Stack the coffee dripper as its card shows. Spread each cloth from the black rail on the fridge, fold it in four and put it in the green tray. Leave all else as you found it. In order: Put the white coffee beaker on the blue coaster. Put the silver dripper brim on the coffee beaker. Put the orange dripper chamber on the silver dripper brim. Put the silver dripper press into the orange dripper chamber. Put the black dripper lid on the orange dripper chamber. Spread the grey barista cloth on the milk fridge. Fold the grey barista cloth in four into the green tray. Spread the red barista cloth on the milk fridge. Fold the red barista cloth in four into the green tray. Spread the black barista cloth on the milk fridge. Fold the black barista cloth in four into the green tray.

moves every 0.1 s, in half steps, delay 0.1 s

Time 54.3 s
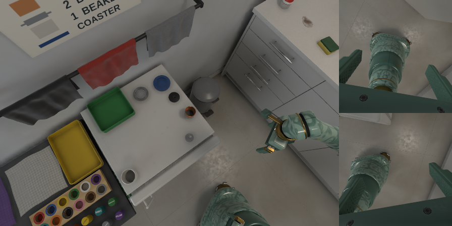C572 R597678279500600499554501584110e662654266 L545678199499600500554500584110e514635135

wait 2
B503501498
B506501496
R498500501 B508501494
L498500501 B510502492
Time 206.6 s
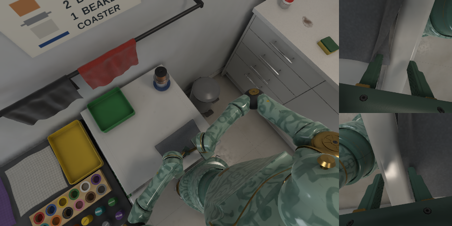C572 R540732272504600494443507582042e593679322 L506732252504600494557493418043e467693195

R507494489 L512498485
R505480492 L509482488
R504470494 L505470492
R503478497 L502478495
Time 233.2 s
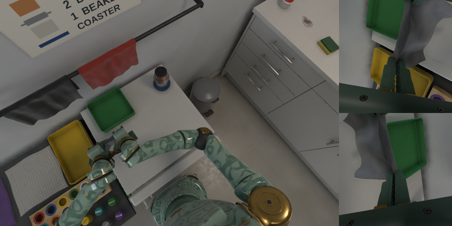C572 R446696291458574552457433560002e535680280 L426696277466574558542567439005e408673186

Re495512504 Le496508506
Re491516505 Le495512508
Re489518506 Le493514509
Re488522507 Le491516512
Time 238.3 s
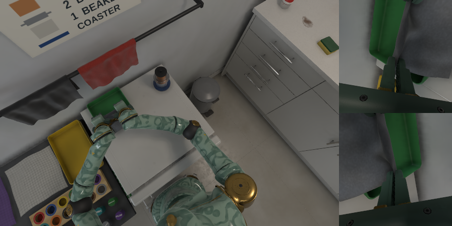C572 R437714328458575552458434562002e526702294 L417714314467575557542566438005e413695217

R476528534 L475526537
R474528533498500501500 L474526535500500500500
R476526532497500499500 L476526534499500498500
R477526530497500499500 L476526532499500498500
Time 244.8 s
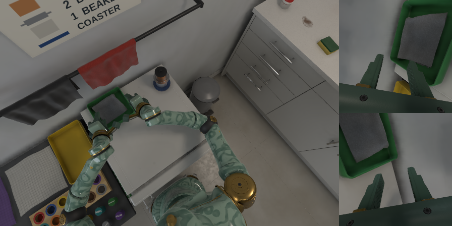C572 R451699332438555556471418549042e548706301 L420700311470555578536582455042e406698208

R514470510480502516500 L500478506510502475500
R517466511477502519503 L501474508511502472503
R517464513477500519500 L501472508512502470500
R517464513477500519500 L501472508512502468500
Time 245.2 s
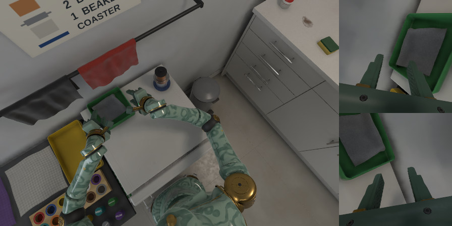C572 R454693335431555547481424562045e551704302 L419695312482554583551577461045e405698207

R517462513476502522500 L499470509512502468500
R517460513476502522500 L499470509514502469500
R517460513475500520500 L501470508514502469500
R518462515475500520500 L498470507512502468500
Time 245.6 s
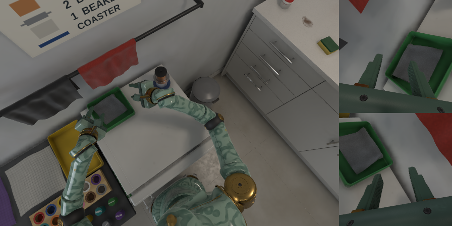C572 R459683338422552536494437577045e555702304 L419688315498547588570564468045e404699206

R517466517475500520500 L499472509512504468500
R516472520475500520500 L502474510512502470500
R517478524477502519500 L502476512512502470500
R518482527476502522500 L501478515514502467503
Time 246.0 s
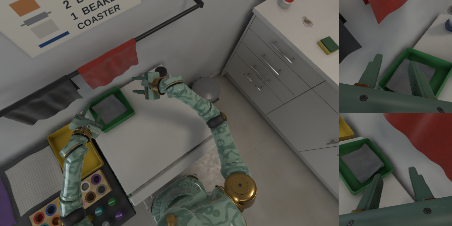C572 R462677342416547528501450587045e557701305 L419683317508539592581551471045e405700206

R517486530476500522500 L501480515514502467500
R517486530475500520500 L501480515512502470500
R517484530475502520500 L501480515512502470500
R517484528477502519503 L501480515512502470500
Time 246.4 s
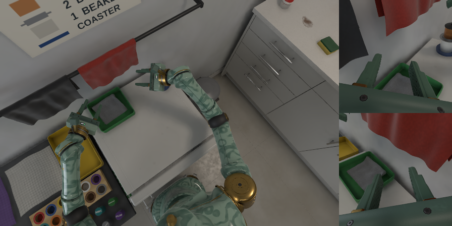C572 R466674349410538520508469595045e559701305 L419678321518527595591532474048e407703207

R517486528479502518500 L500480513512502470500
R514486527479502518500 L500480511511502472500
R513488523482500515500 L500484511510502475500
R511488519484500514500 L499486509510502479500
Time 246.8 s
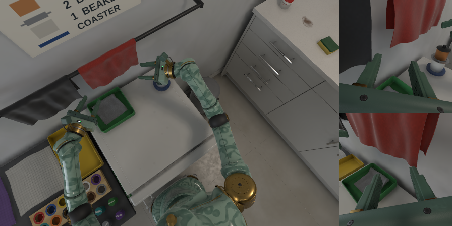C572 R469671356405527515512488599048e559701305 L419674324525512596596511474048e410705209

R510490516487502511500 L500488506506500483500
R509492514490500508500 L499490504505500485500
R508494510492500507500 L499490503505500490500
R505496507494500506500 L501492502504500492500
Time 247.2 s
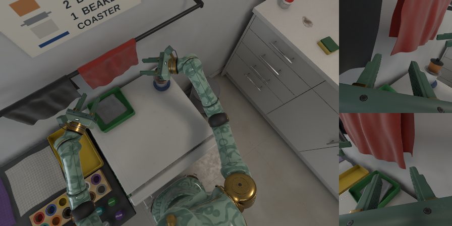C572 R471669359403522513512497599048e559701305 L419672325526505596596502474048e412706210

hold
hold
hold
hold
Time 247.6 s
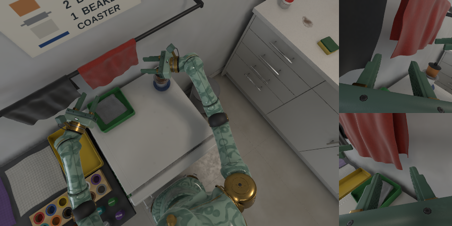C572 R471669360403520512513500599048e558701305 L419672326526504596596500474048e412706211

hold
R501498497
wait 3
R491500499 L503500509
R481504501500500500497 L507500519500500500497
R476506504 L509500524
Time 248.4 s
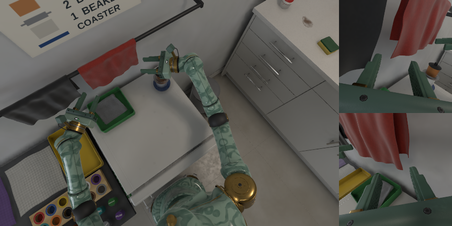C572 R470669360403520512512500599048e557700305 L420672327526504596596500474048e413706212

R472508504 L510500526
R472508504 L510500528
R474506503 L510500526
R478504504 L508500521
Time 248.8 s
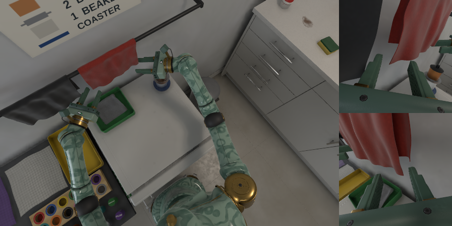C572 R464671361403520512512500599045e552699304 L421672334527504596596500473045e417703217

R484504502 L505500515
R491502499
hold
hold
